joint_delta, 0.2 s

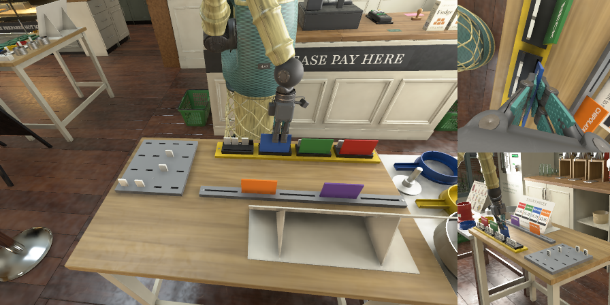R joints 146 -2 27 117 -37 -31 152, 634 0 891, 12 -4 -99, 99 -11 12, 4. Torso joints 544. Base. Camera 1239 -171 1408, -72 -2 -69, 2 100 -6

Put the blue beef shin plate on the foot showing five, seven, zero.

R502493503503503506504496
